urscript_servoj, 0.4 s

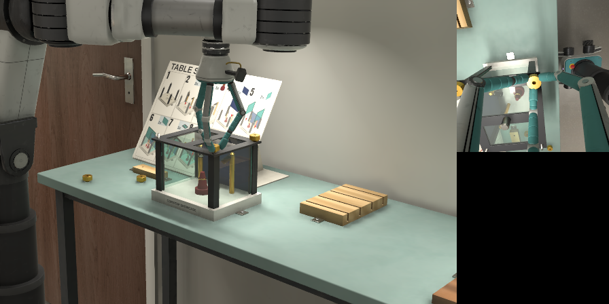R joints 91 64 -95 119 -92 86 92, 395 -230 174, -1 0 -100, -80 60 1, 18, tips 0 -14 198, 15 8 198, -12 8 199. Torso joints 453. Base. Camera -795 -1332 637, 72 64 -28, 67 -74 1
servoj([1.5944, 1.1158, -1.6645, 2.0731, -1.5976, 1.5097, 1.5981])
rq_move(229)
set_thumb([0.000, -0.014, 0.198])
set_index([0.015, 0.008, 0.198])
set_middle([-0.012, 0.008, 0.199])
set_torso([0.453])
set_base([0.000, 0.000, 0.0000])

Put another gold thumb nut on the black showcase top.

servoj([1.5572, 1.1277, -1.6320, 2.0780, -1.6126, 1.5108, 2.6598])
rq_move(251)
set_thumb([0.001, 0.000, 0.193])
set_index([-0.013, -0.005, 0.185])
set_middle([0.012, -0.005, 0.188])
set_torso([0.456])
set_base([0.000, 0.000, 0.0001])
